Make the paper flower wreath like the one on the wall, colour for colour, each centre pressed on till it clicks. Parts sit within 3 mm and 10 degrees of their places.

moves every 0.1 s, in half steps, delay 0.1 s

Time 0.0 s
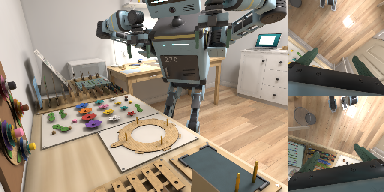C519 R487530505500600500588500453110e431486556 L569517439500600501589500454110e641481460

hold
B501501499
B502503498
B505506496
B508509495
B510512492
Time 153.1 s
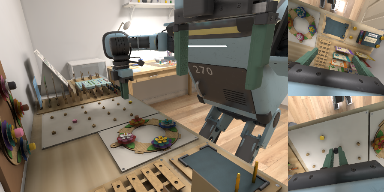C519 R472562423500600501548501412016e457507498 L522517311500600501555500416110e595478294

R510500390
R512500390e499496392
R511500392e507494393
R510500390e513498393
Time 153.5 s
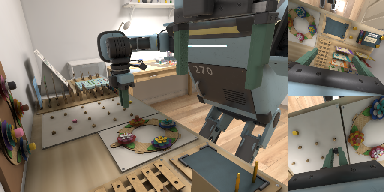C519 R474562399500600501548500412016e454507473 L522517311500600501555500416110e595478294

R511502392e521502395
R511500392e528500400
R509502400e532500405
R507508412
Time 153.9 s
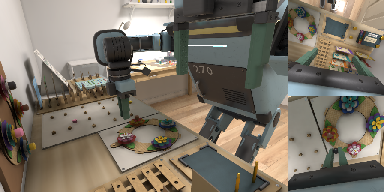C519 R476562376500600500548500413016e459507450 L522517311500600501555500416110e595478294

R506508437
R503506463
R499504485
hold
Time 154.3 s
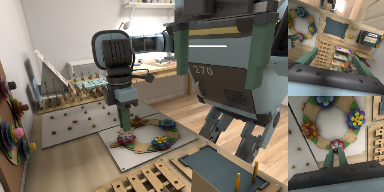C519 R478564361500600500548500413016e465508436 L522517311500600501555501416110e595478294

hold
hold
R500504500
R500508500
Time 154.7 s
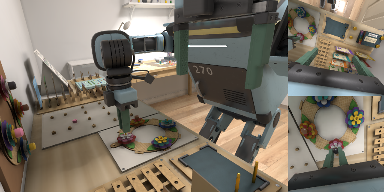C519 R477564361500600500548500413016e465508436 L522517311500600501555500416110e595478294

R500512500
R500514500
R500516500
R500514500
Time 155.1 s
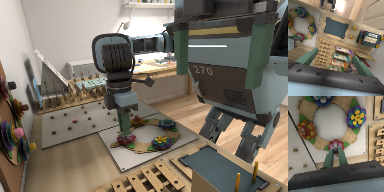C519 R477566361500600500548500413016e465509436 L522517311500600501555500416110e595478294

R500516500
R500516500
R500516500
hold
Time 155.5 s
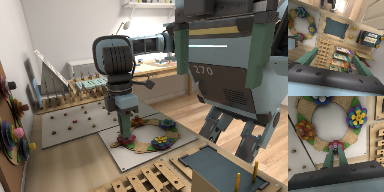C519 R477568361500600500548500412016e465510436 L522517312500600501555500416110e595478294

hold
R500506500
R500496500
R500494500
hold
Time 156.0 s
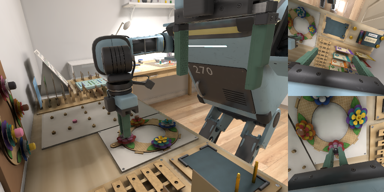C519 R477567361500600500548500413016e465510436 L522517311500600501555501416110e595478294

hold
hold
R500500500
R500502500
R500504500500500500511
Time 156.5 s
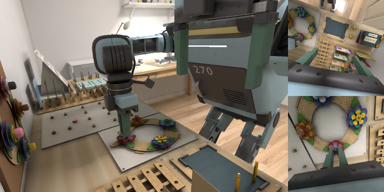C519 R477567361500600500548500413016e465510436 L522517311500600501555501416110e595478294

R500504500
hold
hold
R500498500
R500482500
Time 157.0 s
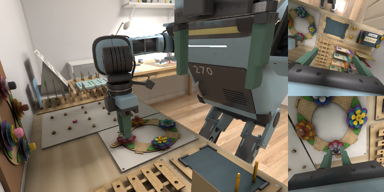C519 R477568361500600500548500413027e465510436 L522517311500600501555500416110e595478294

R497466503
R484472512
R467490523
R444500539
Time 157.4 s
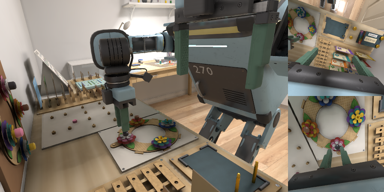C519 R475563362500600500548500412027e464508437 L522517311500600501555501416110e595478294

R427500550
R420500559
R419500558
R417502557
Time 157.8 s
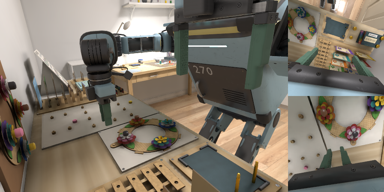C519 R460563373500600500548500413027e459508448 L522517311500600501555501416110e595478294

R417502557
R419500558
R419500558
R422502555e494494540
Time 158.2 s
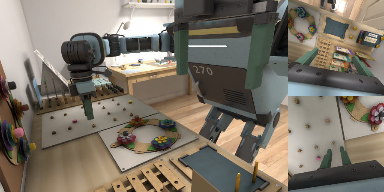C519 R442563386500600500548500413027e456508460 L522517311500600501555501416110e595478294

R425506552
R438514543
R454526532
R469524519
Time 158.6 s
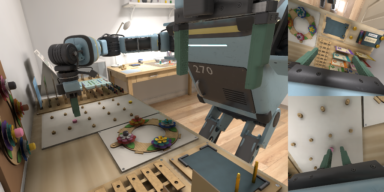C519 R428565397500600500548500413027e455508467 L522517311500600501555500416110e595478294

R482518511
R492510506
hold
hold
